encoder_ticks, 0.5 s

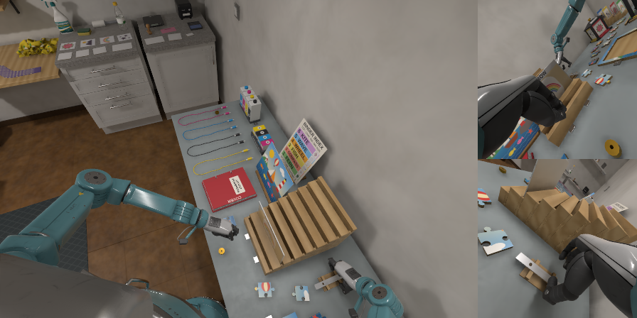R joints 20 48 -18 61 87 -58 -68, 447 -442 60, 0 1 -100, 72 69 1, 26, tips 16 18 106, 16 76 108, 6 44 75. L joints 66 29 -107 94 46 -5 18, 402 -34 122, 11 -36 -93, -27 89 -37, 0, tips 14 -39 124, 21 -48 125, 4 -49 125. Torso joints 475. Base. Camera 144 -174 1020, 54 24 -80, 42 -91 1
2278,2591,1847,2748,3041,1383,1273,26,16,18,106,16,76,108,6,44,75,2804,2375,825,3114,2577,1991,2249,0,14,-39,124,21,-48,125,4,-49,125,475,0,0,2048

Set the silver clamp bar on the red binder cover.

2281,2586,1845,2737,3038,1385,1260,26,16,18,106,16,75,108,6,44,75,2804,2375,825,3113,2577,1992,2249,0,14,-41,122,22,-50,125,4,-49,126,475,0,0,2048
